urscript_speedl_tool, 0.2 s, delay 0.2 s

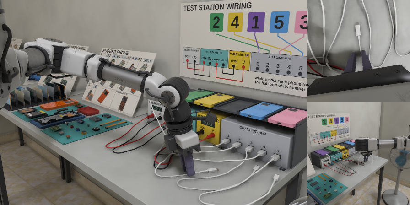R 91 392 717, 20 98 7, 32 0 -95, 18. Camera 407, 0 27 96, 100 1 0

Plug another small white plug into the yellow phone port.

speedl(in_tool([0.011, -0.001, -0.024, 0.00, 0.00, 0.00]), a=5)
rq_move(214)
